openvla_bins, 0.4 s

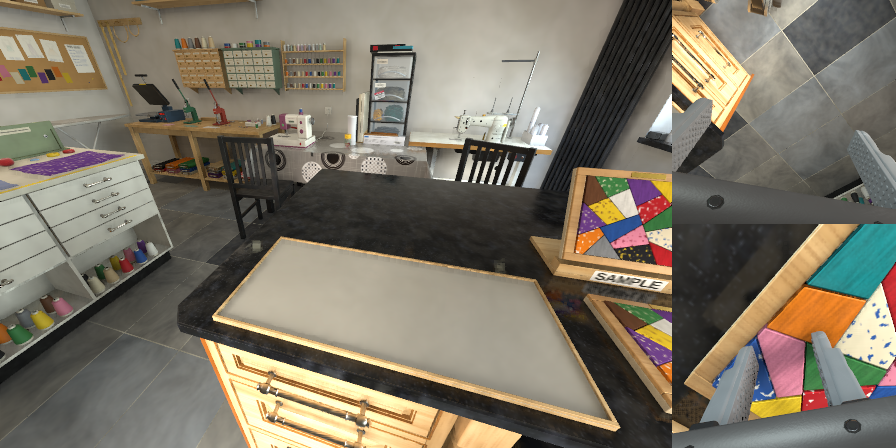R 709 204 391, 0 86 51, -77 32 -55, 44. L -312 -3 -36, 0 86 51, -92 20 -34, 110. Base. Head -23 31. Camera 412, 0 -86 -51

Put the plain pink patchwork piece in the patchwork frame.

128 123 125 128 128 128 96 128 128 128 128 128 128 255 128 128 128 128 128
